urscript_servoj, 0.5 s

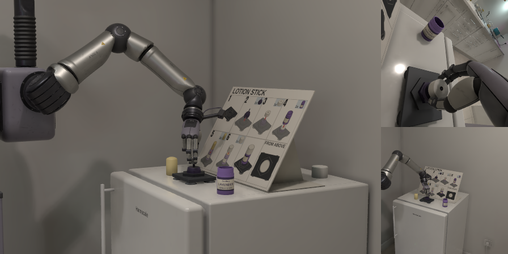R joints 130 -10 -28 94 -7 -59 119, 440 -342 65, 0 0 -100, -65 -76 0, 34, tips 12 15 104, 21 62 106, 5 62 105, -9 35 47. Torso joints 735. Base. Camera -403 -1760 320, 50 86 -10, 86 -51 0
servoj([2.2731, -0.1710, -0.4904, 1.6334, -0.1261, -1.0231, 2.0734])
rq_move(146)
set_thumb([0.012, 0.015, 0.104])
set_index([0.021, 0.062, 0.106])
set_middle([0.005, 0.062, 0.105])
set_ring([-0.009, 0.035, 0.047])
set_torso([0.735])
set_base([0.000, 0.000, 0.0000])

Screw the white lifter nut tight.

servoj([2.4834, -0.2215, -0.4722, 2.0889, -0.5973, -0.1611, 1.5824])
rq_move(133)
set_thumb([0.012, 0.014, 0.104])
set_index([0.020, 0.065, 0.106])
set_middle([0.005, 0.064, 0.105])
set_ring([-0.009, 0.034, 0.053])
set_torso([0.734])
set_base([0.000, 0.000, 0.0001])
